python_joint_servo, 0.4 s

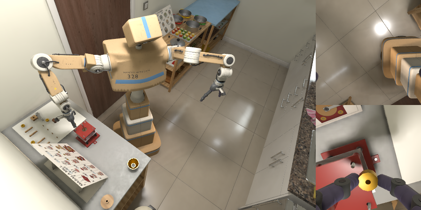R joints -15 117 -36 123 -33 -2 -78, 184 -522 171, 0 -1 -100, -97 -25 0, 19, tips 0 -18 145, 0 17 146. L joints 126 -13 104 91 84 34 -76, 385 414 402, 0 0 -100, 0 -100 0, 126, tips 0 75 146, 0 -74 147. Torso joints 642. Base. Camera 955 -293 1305, -54 29 -79, 34 93 10
right.servo_j([-0.256, 2.044, -0.623, 2.149, -0.582, -0.026, -1.356])
right.gripper.move(0.019)
right.move_thumb(0.000, -0.018, 0.145)
right.move_index(0.000, 0.017, 0.146)
left.servo_j([2.193, -0.223, 1.820, 1.594, 1.460, 0.599, -1.329])
left.gripper.move(0.126)
left.move_thumb(0.000, 0.075, 0.146)
left.move_index(0.000, -0.074, 0.147)
torso.move(0.642)
base.move(0.000, 0.000, 0.000)

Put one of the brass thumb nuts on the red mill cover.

right.servo_j([-0.299, 2.056, -0.497, 2.097, -0.638, 0.053, -1.422])
right.gripper.move(0.005)
right.move_thumb(0.000, -0.008, 0.141)
right.move_index(0.000, 0.000, 0.139)
left.servo_j([2.193, -0.223, 1.819, 1.597, 1.461, 0.599, -1.330])
